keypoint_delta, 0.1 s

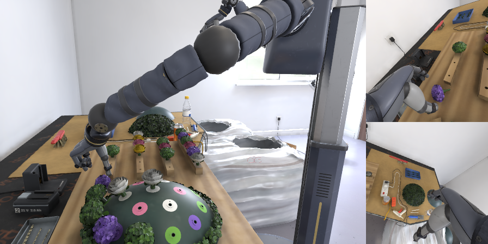R 160 -133 1440, 0 100 0, -93 0 37, 96, tips 15 -12 123, 21 106 124, 4 106 125, -13 107 122, -28 104 102. L -259 318 676, 10 97 22, 89 1 -46, 73, tips 15 -3 124, 24 -90 126, 6 -90 125, -10 -40 66, -21 -39 59. Base. Camera 471, 0 24 97, 100 -1 0

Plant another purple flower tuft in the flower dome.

R500500501 L498505496504497510505496511t499500500i500500500m500500500r500500500l500500500 B500500500
